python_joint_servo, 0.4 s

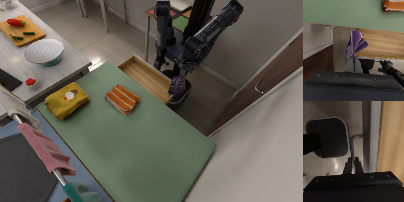R joints -39 61 -12 125 -48 8 -9, 298 -35 732, 0 0 -100, 100 -1 0, 10. L joints -9 19 -8 86 -18 76 6, 473 262 1052, 0 -1 -100, -1 -100 1, 3. Torso joints 496. Base. Camera 1110 486 1747, -43 -29 -86, -65 75 7
right.servo_j([-0.684, 1.065, -0.209, 2.178, -0.845, 0.146, -0.151])
right.gripper.move(0.010)
left.servo_j([-0.161, 0.336, -0.144, 1.507, -0.307, 1.324, 0.097])
left.gripper.move(0.003)
torso.move(0.496)
base.move(0.000, 0.000, 0.000)

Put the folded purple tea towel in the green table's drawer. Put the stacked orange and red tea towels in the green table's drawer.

right.servo_j([-0.677, 1.070, -0.189, 2.192, -0.836, 0.152, -0.149])
right.gripper.move(0.000)
left.servo_j([-0.161, 0.335, -0.144, 1.507, -0.307, 1.324, 0.098])
left.gripper.move(0.002)
